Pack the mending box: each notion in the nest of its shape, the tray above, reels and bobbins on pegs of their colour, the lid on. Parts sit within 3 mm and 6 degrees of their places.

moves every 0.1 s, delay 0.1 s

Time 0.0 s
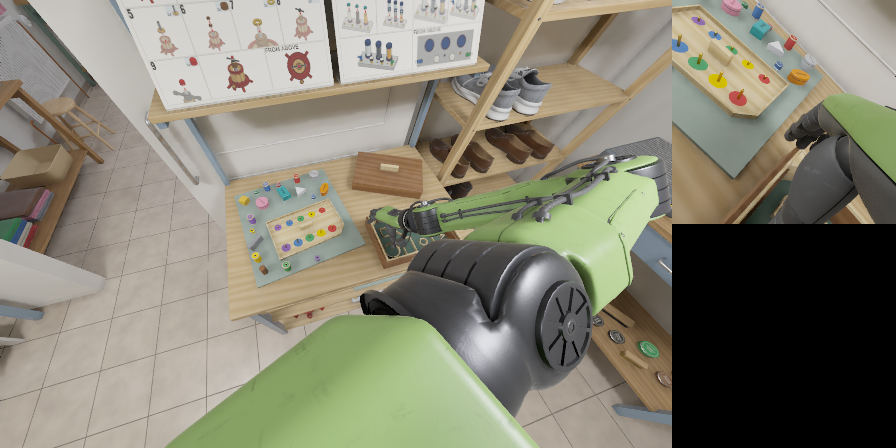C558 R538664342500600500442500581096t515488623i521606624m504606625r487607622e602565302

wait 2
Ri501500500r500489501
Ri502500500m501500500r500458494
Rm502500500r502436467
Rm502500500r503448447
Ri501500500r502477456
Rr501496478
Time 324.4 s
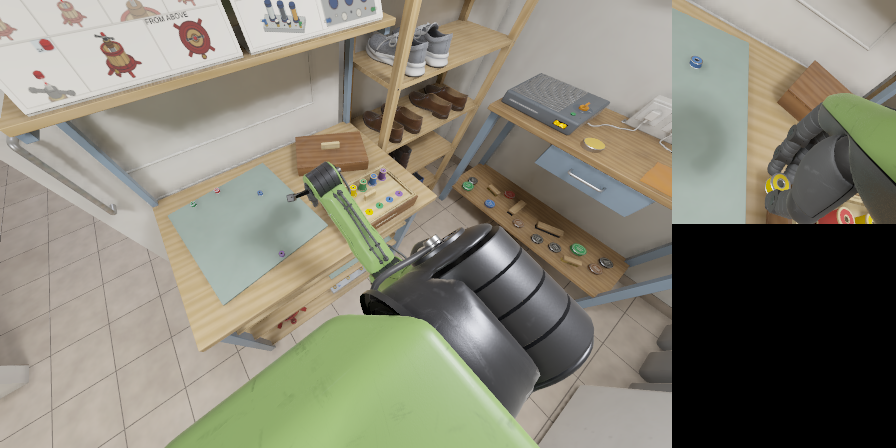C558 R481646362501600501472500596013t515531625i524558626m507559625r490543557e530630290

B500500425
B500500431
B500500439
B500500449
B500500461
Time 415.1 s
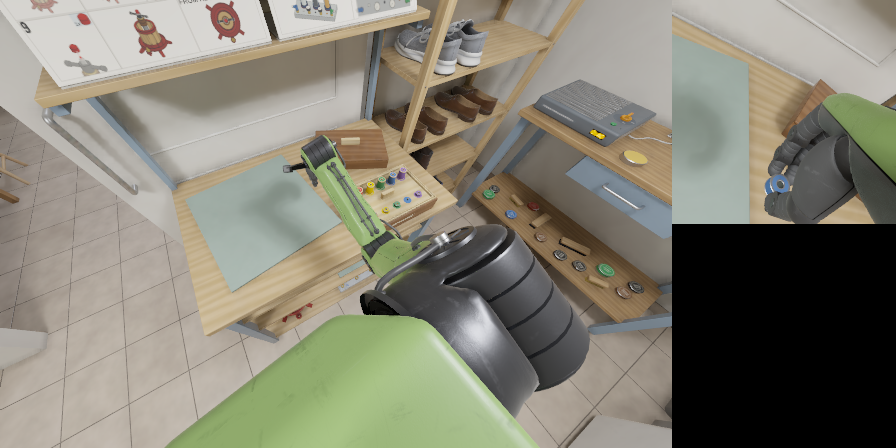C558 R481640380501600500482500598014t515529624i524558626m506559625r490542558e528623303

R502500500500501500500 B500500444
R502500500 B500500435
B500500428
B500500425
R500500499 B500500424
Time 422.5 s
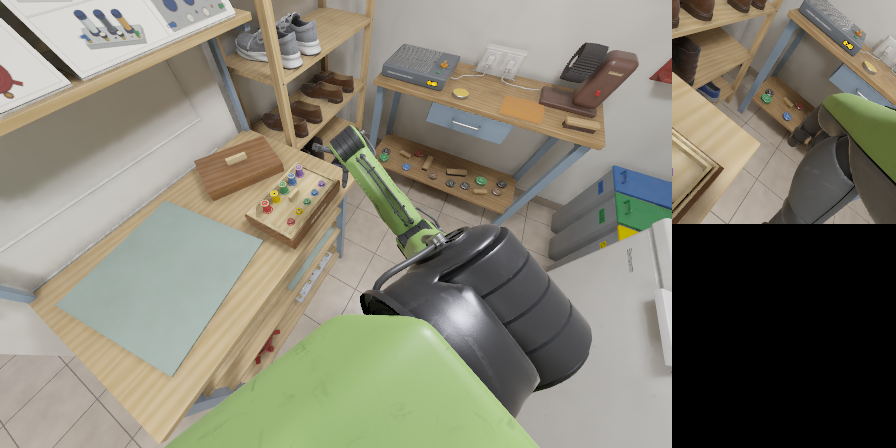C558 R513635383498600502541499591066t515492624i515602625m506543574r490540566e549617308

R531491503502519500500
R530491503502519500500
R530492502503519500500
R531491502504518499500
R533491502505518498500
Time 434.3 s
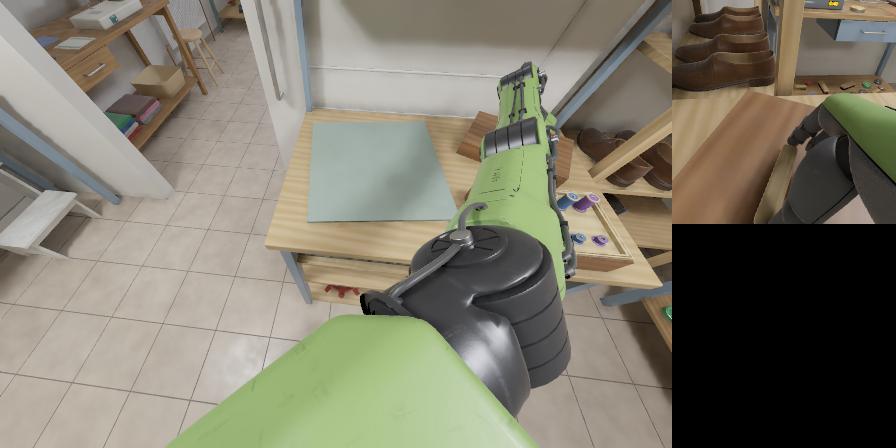C558 R646613399525589538584500446066t515492624i515602625m506543574r490540566e578568328

Rt500505500i500494500
Rt500504500i500494500
Rt500505500i500494500
Rt500505500i500494500
R500500500t500501500i500498500
Rt500510501i500490501m500500499r500500498
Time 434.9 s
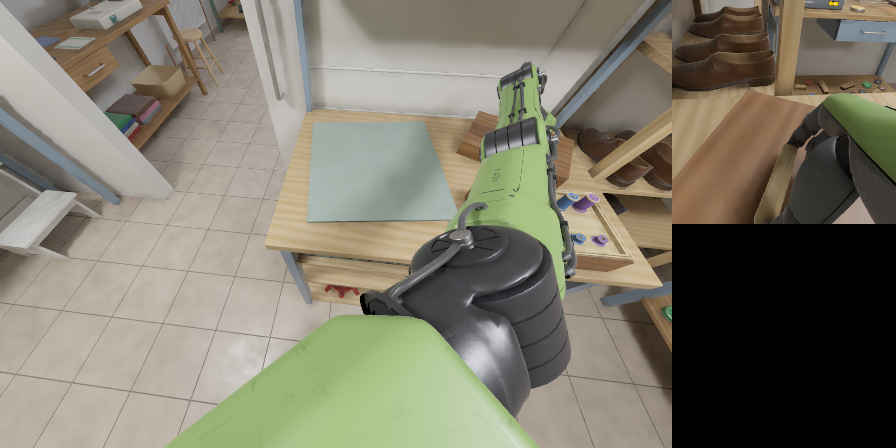C558 R646613399525589538584500446053t515499624i515591625m506543574r490540566e578568328

Rt501519501i501481500m500500497r500500497
Rt501526500i501475499
Rt501525500m500500497r500500497
Rt501526499i502475498m500500497r500500497
Rm500500497
Rm500500497r500500497
hold
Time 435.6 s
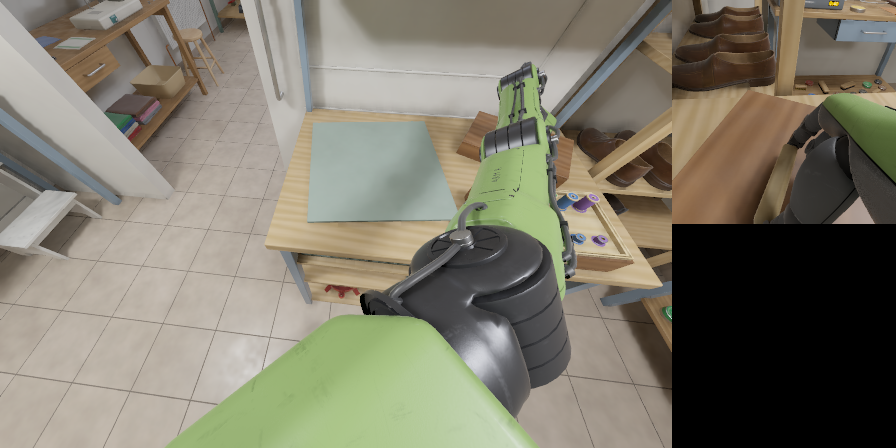C558 R646613399525589538584500446051t515501624i515590625m506543569r490540561e578568328

R500495500m500500497r500501497
R500487501
R496478501m500500497r500501498
R489471501499500500500e503495499
R476470502498502500500i501475498m500501498r499501498
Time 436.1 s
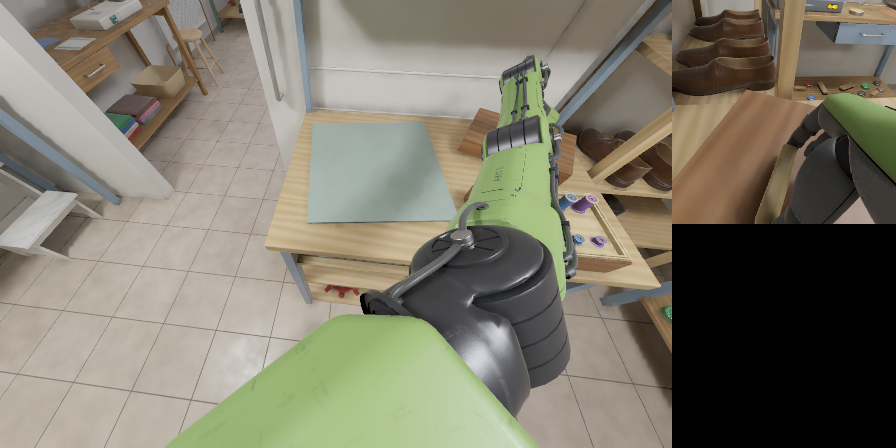C558 R645607399525589538584499445051t514501624i516590625m506543564r490542557e579567327

R461477503499505500500
R451483504501507500500
R445492502501506500500
R444495501501503500500
R444498502501500500500
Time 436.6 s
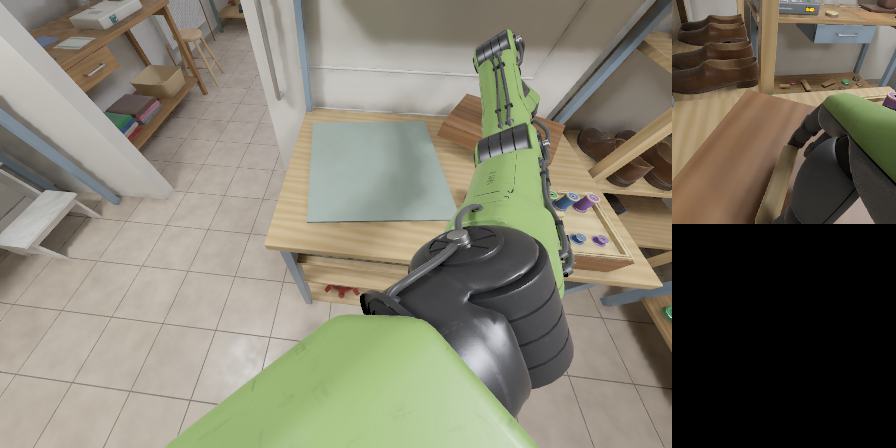C558 R623599401529589535579499439051t514501624i515589625m506544563r489542556e577571328

R445500504500494500500
R446502506499488500500
R449502508498484500500
R453502508498482500500
R455503508499482499500
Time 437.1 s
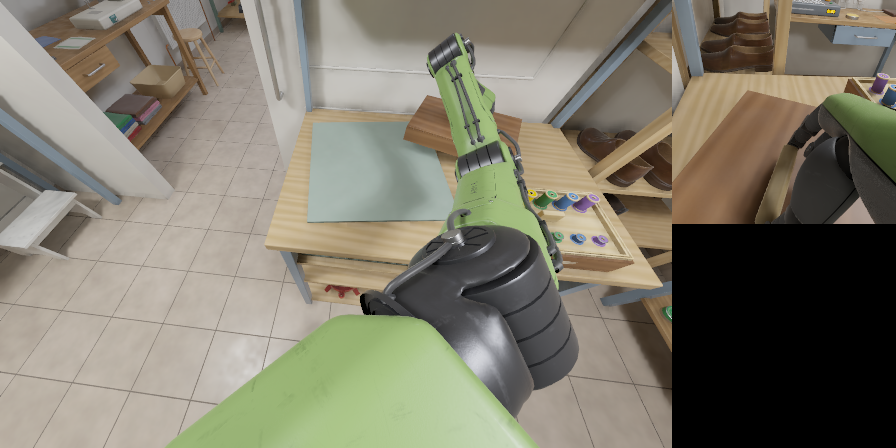C558 R596600404523589539588498453051t514501624i515589625m506544563r489542556e572580328

R455503506500481499500t503525499m500501499r500501500
R453502504500481499500
R451502501500481500500
R449501499501481501500
R447501497501481501500
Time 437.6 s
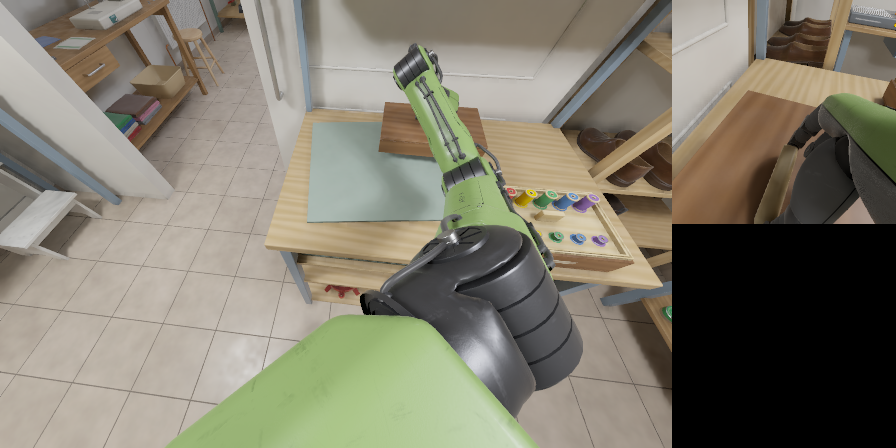C558 R571602407510589544599496485052t515501624i515589625m506545562r489543556e568588326

R447500496501481502500
R449499497500481503500
R452499499500481503500
R455499501500481502500
R459500502500482501500
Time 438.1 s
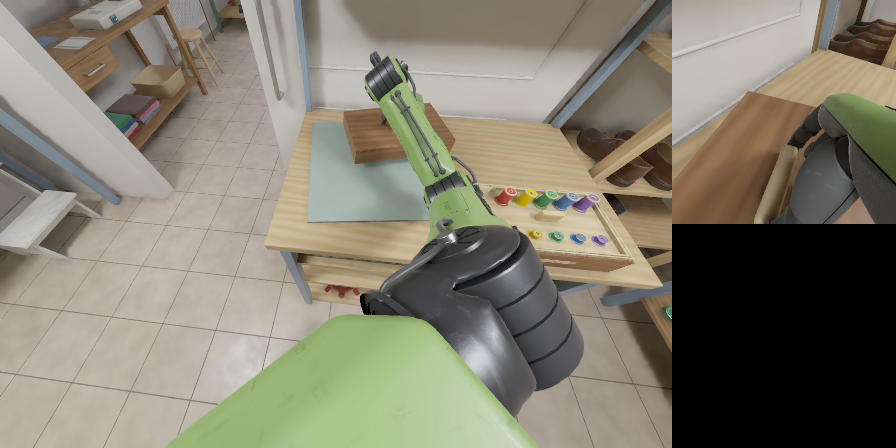C558 R545603406492589545598499520052t515501624i515589625m506545562r489543556e561596325

R463499503500483501500
R467498502500485501500
R471498502501487501500
R479498501501491500500
R489498500
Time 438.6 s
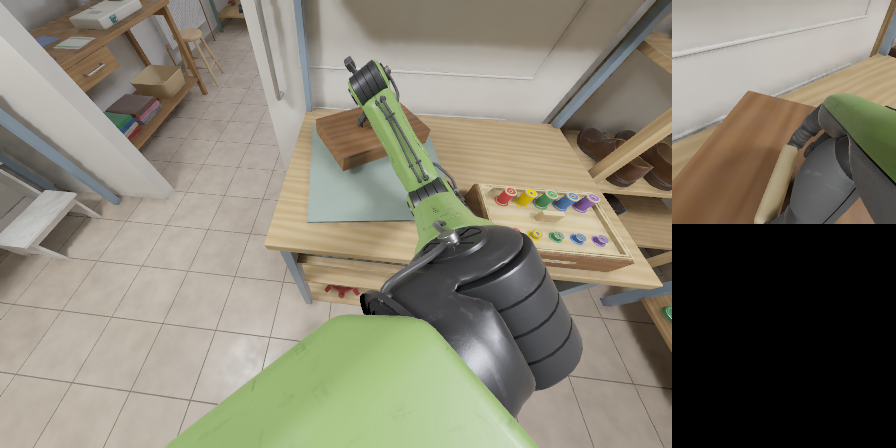C558 R528603407479589541589500545052t515501624i515589625m506545562r489543556e553600325

R497498499500499500500
hold
hold
hold
hold
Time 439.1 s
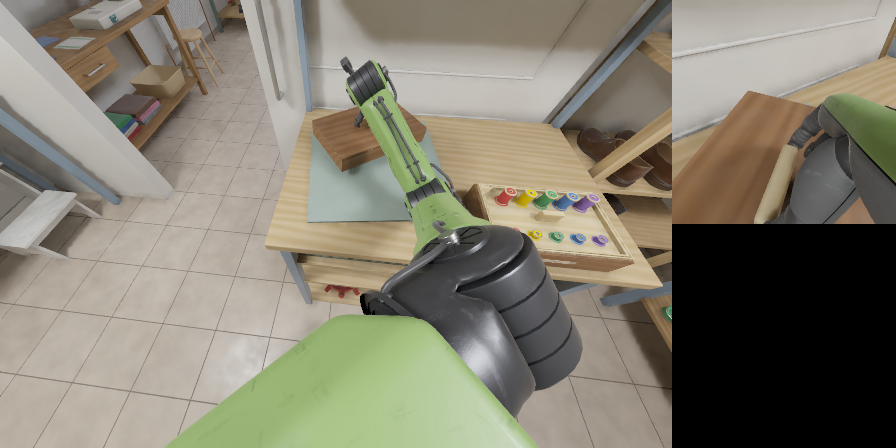C558 R526603407478589541588500547052t515501624i515589625m506545562r489543556e552601325

R499498499
hold
hold
R499497499
R499492499e500493500
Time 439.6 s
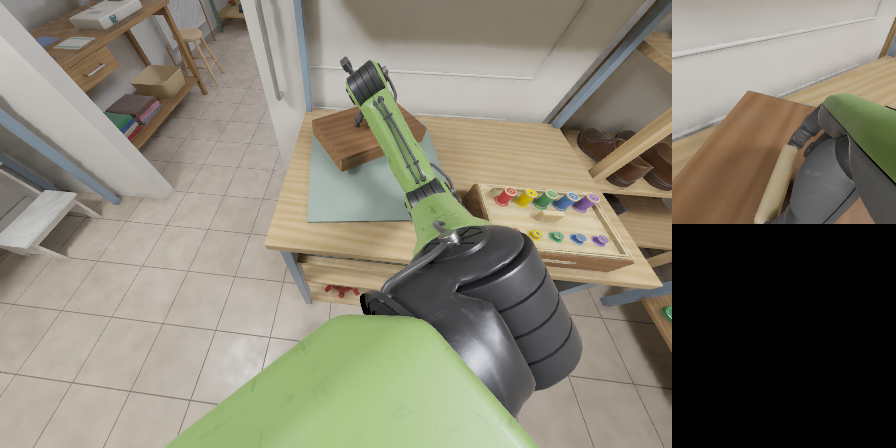C558 R526603407478589541588500547052t515501624i515589625m506545562r489543556e551601325

R499486499500500500500e500486500
R500479499e500480500
R500475499e499478501
R500470500e499475503
R499473500e499476502
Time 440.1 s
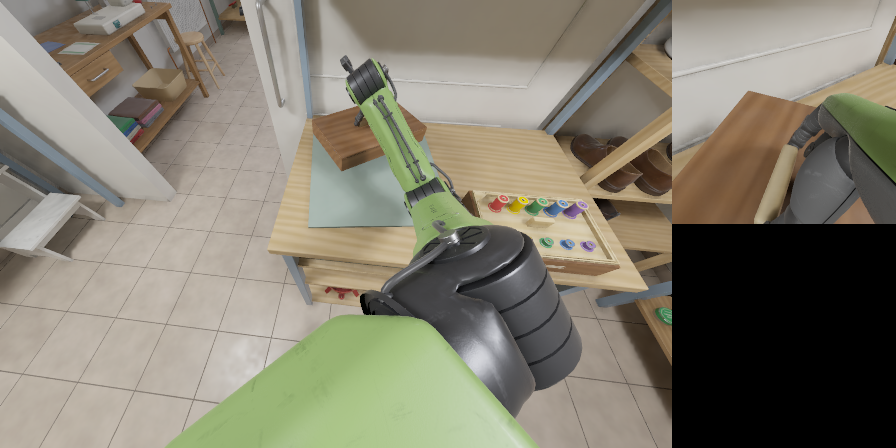C558 R526602407478589541588500547052t515501624i515589625m506545562r489543556e551602325

R499475499e500477501
R500477498e500478500
R500477499e500478500
R500477499t501526500e500478500
R499478499e500479500
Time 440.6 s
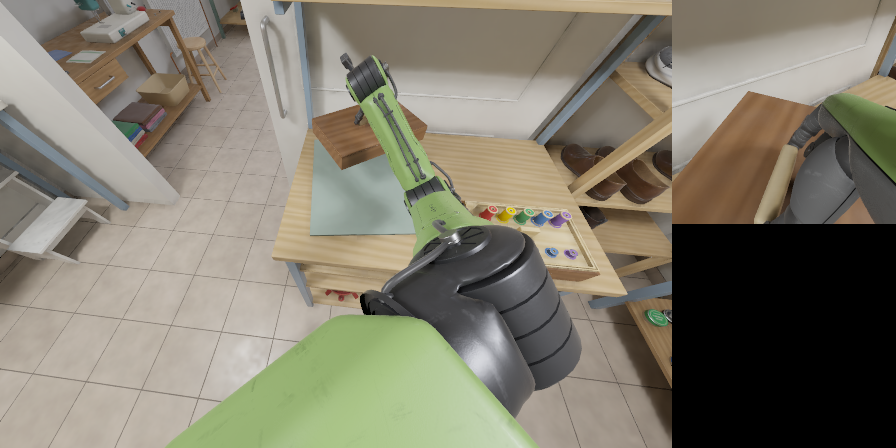C558 R526601407478589541588500547052t515501624i515589625m506545562r489543556e551601325

R499477499e500479500
R500477499e500479500
R500478499e500479500
R500479499e500479500
R499480500e500480499
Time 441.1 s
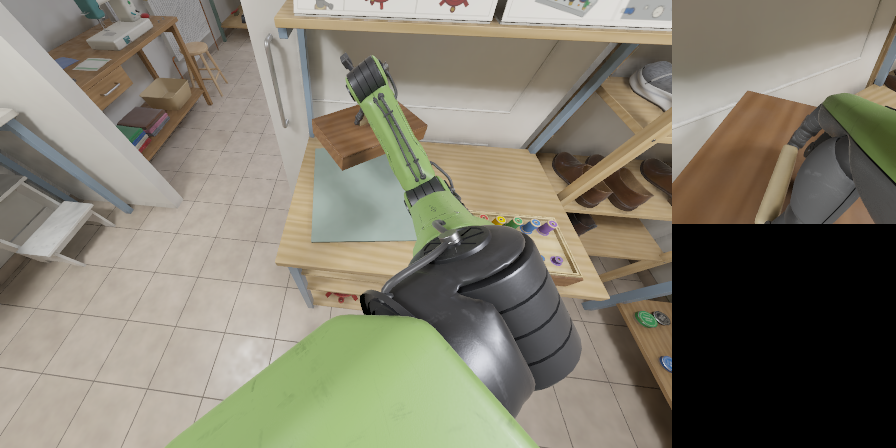C558 R526601407478589541588500547052t514501625i515589625m506545562r489543556e551601325

R499484500e501481498
R500491499
hold
hold
hold
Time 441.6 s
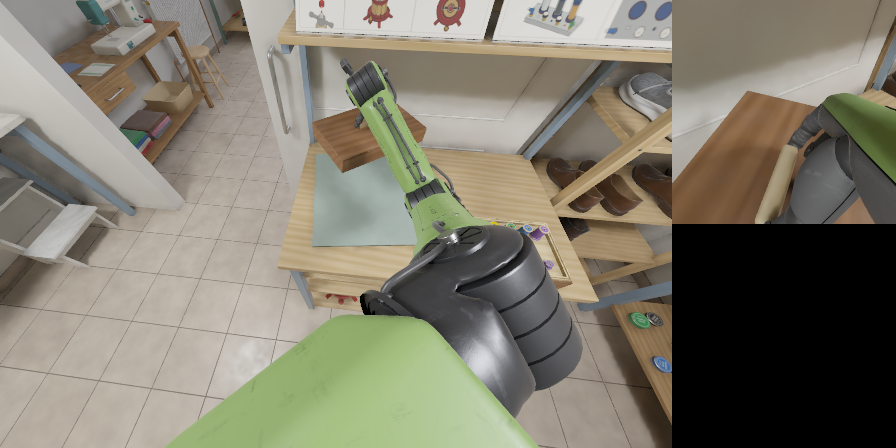C558 R526603407478589541588500547052t514501625i515589625m506545562r489543556e551601325

hold
R499497499
B500500497
B500500489
B500500477
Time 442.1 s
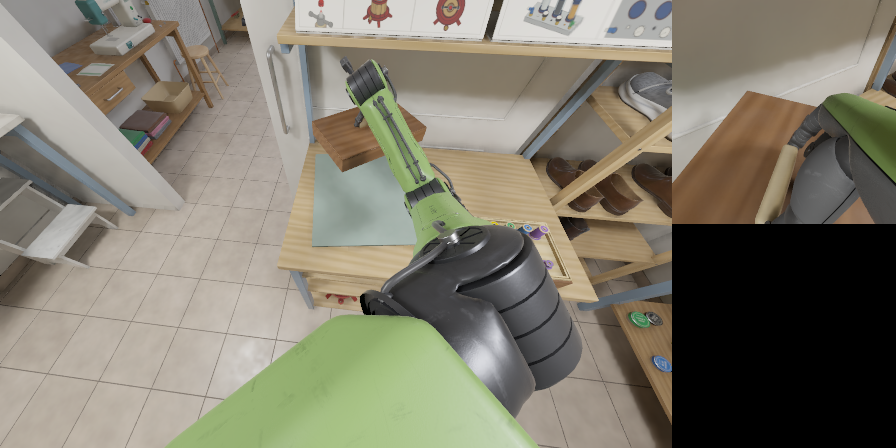C558 R526603407478589541588500547052t514501625i515589625m506545562r489543556e551601325

R501498499 B500500464
R502498499 B500500453
Rt503525499 B500500443
R501498499 B500500436
B500500429
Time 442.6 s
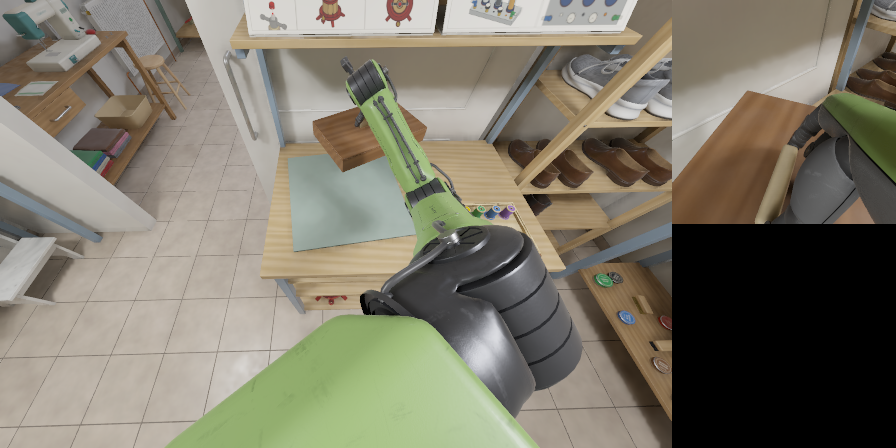C558 R526603407478589541588500547052t514501624i515589625m506545562r489543556e549601326

B500500424
B500500421
B500500419
R500498498 B500500419
B500500421
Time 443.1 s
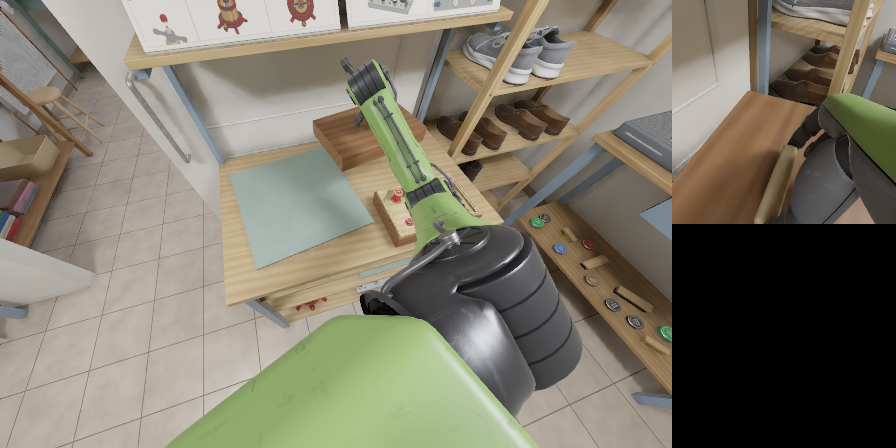C558 R526603407479589541588500547052t515501624i515589625m506545562r489543556e548601326

B500500425
R500498499 B500500430
B500500438
B500500447
R499498499 B500500457
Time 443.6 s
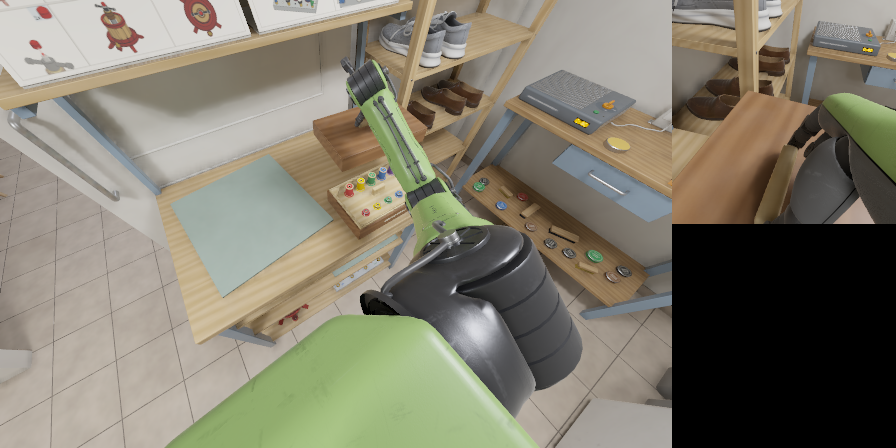C558 R526603407479589541588500547052t515501624i515589625m506545562r489543556e549601325

B500500468
R498498499 B500500480
hold
R498498499
hold
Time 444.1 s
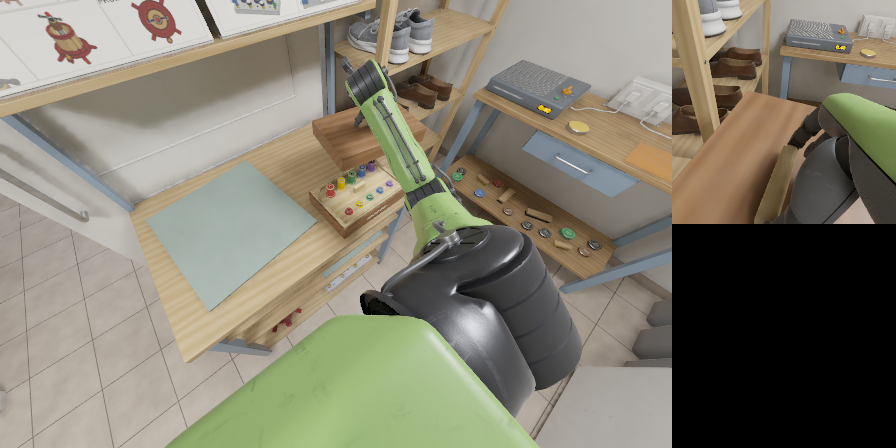C558 R526603407478589541588500547052t515501624i515589625m506545562r489543556e551601325

hold
hold
hold
R498504492
R496509484500499499500
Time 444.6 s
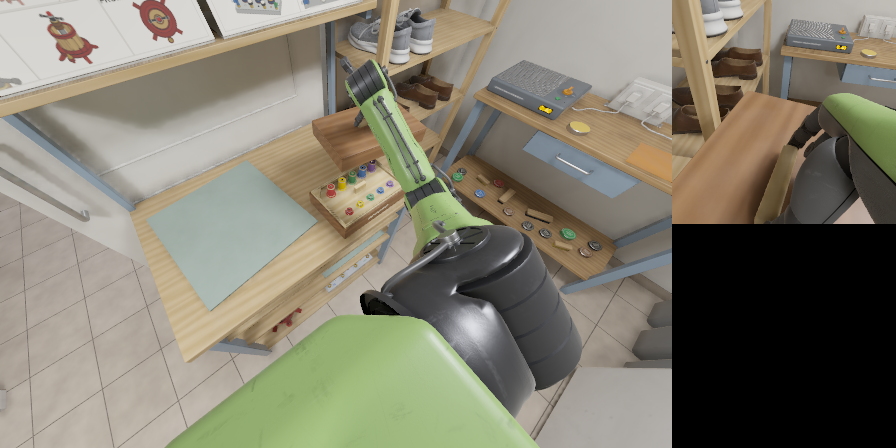C558 R526603407478589541588500547052t515501624i515589625m506545562r489543556e551601325

R495514476
R495516472500498499500
R494520467500497499500
R493521465501495499500
R493521466501494499500
